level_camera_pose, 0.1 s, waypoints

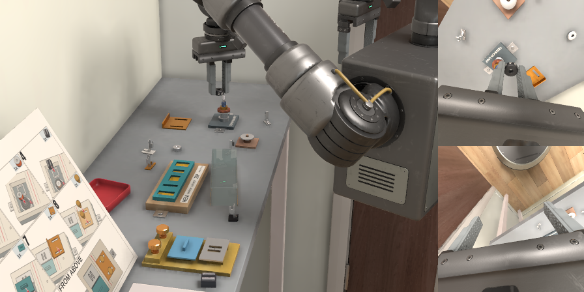R 303 511 1556, 0 100 0, -61 0 -79, 110. L -4 599 1566, 0 100 0, -93 0 -38, 22. Base. Camera 1562, 0 43 90, 100 1 0
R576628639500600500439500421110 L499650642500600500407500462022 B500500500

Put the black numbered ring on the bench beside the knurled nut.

R575628639500600500439500421110 L494654629500600500408500461000
